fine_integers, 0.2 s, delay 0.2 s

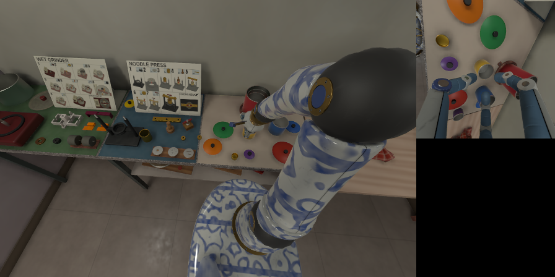R 469 11 196, 44 1 -90, 87 -26 42, 38, tips 0 -27 146, 23 13 147, -23 14 146. Base. Head 5 58. Camera 8 157 795, 53 5 -85, 9 -100 0
46885,1078,19551,22361,17245,5341,3757,0,-2683,14644,2340,1300,14682,-2299,1370,14644,0,0,0,887,10113

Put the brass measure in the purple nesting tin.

46944,1068,19522,22367,17249,5336,3758,0,-2652,14643,2333,1282,14686,-2282,1374,14649,-3659,3147,0,878,10112
